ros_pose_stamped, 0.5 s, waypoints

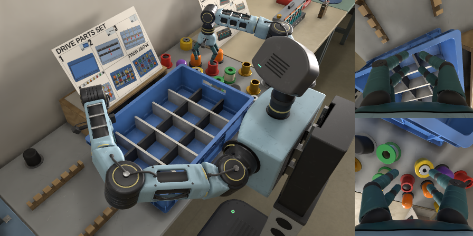R 553 -372 158, 2 2 -100, 93 37 3, 58, tips 19 -37 131, 19 37 131, -19 37 131, -19 -37 131. L 507 303 190, 0 0 -100, 90 -43 0, 19, tips 19 17 131, 19 -18 131, -19 -17 131, -19 18 131. Base. Camera -100 665 1021, 43 -54 -73, -79 -62 0
right_pose: {position: {x: 0.5525, y: -0.3725, z: 0.1575}, orientation: {x: 0.561, y: 0.828, z: 0.013, w: 0.004}}
right_gripper: {position: 0.0578}
right_thumb: {thumb_x: 0.0186, thumb_y: -0.0371, thumb_z: 0.1314}
right_index: {index_x: 0.0186, index_y: 0.0369, index_z: 0.1311}
right_middle: {middle_x: -0.0186, middle_y: 0.0365, middle_z: 0.1313}
right_ring: {ring_x: -0.0186, ring_y: -0.0368, ring_z: 0.1312}
left_pose: {position: {x: 0.5066, y: 0.3034, z: 0.1898}, orientation: {x: 0.845, y: 0.535, z: 0.000, w: 0.000}}
left_gripper: {position: 0.0189}
left_thumb: {thumb_x: 0.0186, thumb_y: 0.0173, thumb_z: 0.1311}
left_index: {index_x: 0.0186, index_y: -0.0177, index_z: 0.1308}
left_middle: {middle_x: -0.0186, middle_y: -0.0170, middle_z: 0.1308}
left_ring: {ring_x: -0.0186, ring_y: 0.0176, ring_z: 0.1313}
base: {forward: 0.0000, left: 0.0000, turn_left: 0.000}

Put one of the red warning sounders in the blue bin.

right_pose: {position: {x: 0.5618, y: -0.4715, z: 0.0910}, orientation: {x: 0.709, y: 0.705, z: -0.002, w: 0.000}}
right_gripper: {position: 0.0580}
right_thumb: {thumb_x: 0.0186, thumb_y: -0.0374, thumb_z: 0.1314}
right_index: {index_x: 0.0186, index_y: 0.0367, index_z: 0.1315}
right_middle: {middle_x: -0.0186, middle_y: 0.0369, middle_z: 0.1313}
right_ring: {ring_x: -0.0186, ring_y: -0.0367, ring_z: 0.1312}
left_pose: {position: {x: 0.5066, y: 0.3031, z: 0.1899}, orientation: {x: 0.845, y: 0.535, z: -0.001, w: 0.000}}
left_gripper: {position: 0.0188}
left_thumb: {thumb_x: 0.0186, thumb_y: 0.0170, thumb_z: 0.1305}
left_index: {index_x: 0.0186, index_y: -0.0174, index_z: 0.1307}
left_middle: {middle_x: -0.0186, middle_y: -0.0168, middle_z: 0.1308}
base: {forward: 0.0002, left: 0.0001, turn_left: 0.000}
